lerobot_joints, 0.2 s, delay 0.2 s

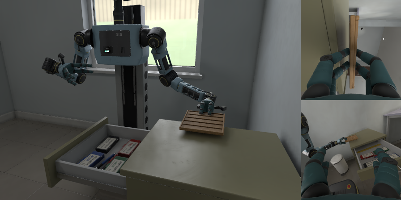R joints -14 23 5 132 100 -79 48, 334 -76 200, 8 98 -16, 94 -12 -32, 112, tips 19 -66 131, 19 66 131, -19 66 131, -19 -66 131. L joints -30 4 60 89 -58 64 -103, 291 542 35, 100 -2 -4, 4 -1 100, 1, tips 19 9 130, 19 -8 130, -19 -8 130, -19 9 131. Torso joints 511. Camera 1200 589 377, -90 -31 -29, -32 95 0
{"right_j1.pos": -14.0, "right_j2.pos": 22.8, "right_j3.pos": 4.8, "right_j4.pos": 131.6, "right_j5.pos": 100.0, "right_j6.pos": -78.8, "right_j7.pos": 47.5, "right_grip.pos": 100, "right_thumb_x.pos": 18.6, "right_thumb_y.pos": -65.8, "right_thumb_z.pos": 131.2, "right_index_x.pos": 18.6, "right_index_y.pos": 65.7, "right_index_z.pos": 131.2, "right_middle_x.pos": -18.6, "right_middle_y.pos": 65.7, "right_middle_z.pos": 131.2, "right_ring_x.pos": -18.6, "right_ring_y.pos": -65.7, "right_ring_z.pos": 131.2, "left_j1.pos": -29.8, "left_j2.pos": 4.2, "left_j3.pos": 60.1, "left_j4.pos": 88.7, "left_j5.pos": -57.9, "left_j6.pos": 63.5, "left_j7.pos": -103.2, "left_grip.pos": 1, "left_thumb_x.pos": 18.6, "left_thumb_y.pos": 9.4, "left_thumb_z.pos": 130.2, "left_index_x.pos": 18.6, "left_index_y.pos": -7.6, "left_index_z.pos": 130.3, "left_middle_x.pos": -18.6, "left_middle_y.pos": -7.9, "left_middle_z.pos": 129.7, "left_ring_x.pos": -18.6, "left_ring_y.pos": 9.1, "left_ring_z.pos": 130.7, "t1.pos": 510.6}

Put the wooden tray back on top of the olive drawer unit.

{"right_j1.pos": -14.0, "right_j2.pos": 22.8, "right_j3.pos": 4.8, "right_j4.pos": 131.6, "right_j5.pos": 100.0, "right_j6.pos": -78.8, "right_j7.pos": 47.5, "right_grip.pos": 100, "right_thumb_x.pos": 18.6, "right_thumb_y.pos": -65.8, "right_thumb_z.pos": 131.2, "right_index_x.pos": 18.6, "right_index_y.pos": 65.7, "right_index_z.pos": 131.2, "right_middle_x.pos": -18.6, "right_middle_y.pos": 65.7, "right_middle_z.pos": 131.2, "right_ring_x.pos": -18.6, "right_ring_y.pos": -65.7, "right_ring_z.pos": 131.2, "left_j1.pos": -28.8, "left_j2.pos": 4.6, "left_j3.pos": 59.1, "left_j4.pos": 83.8, "left_j5.pos": -59.3, "left_j6.pos": 63.2, "left_j7.pos": -105.7, "left_grip.pos": 0, "left_thumb_x.pos": 18.6, "left_thumb_y.pos": -14.7, "left_thumb_z.pos": 115.2, "left_index_x.pos": 18.6, "left_index_y.pos": 26.8, "left_index_z.pos": 105.3, "left_middle_x.pos": -18.6, "left_middle_y.pos": 24.6, "left_middle_z.pos": 107.3, "left_ring_x.pos": -18.6, "left_ring_y.pos": -28.4, "left_ring_z.pos": 99.7, "t1.pos": 510.6}
